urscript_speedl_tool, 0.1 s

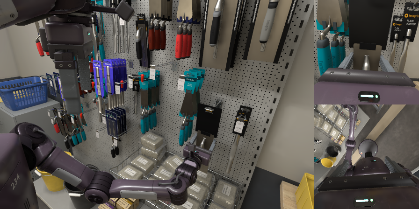R -139 118 309, 0 100 0, 21 0 -98, 110. L 247 454 674, 52 -25 82, 85 0 -53, 76. Camera 657, 2 40 92, 100 -5 0

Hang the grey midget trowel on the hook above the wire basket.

speedl(in_tool([0.000, 0.000, 0.000, 0.00, 0.00, 0.00]), a=5) # right
rq_move(0) # right
speedl(in_tool([-0.036, -0.001, 0.068, 0.00, 0.00, 0.00]), a=5) # left
rq_move(103) # left
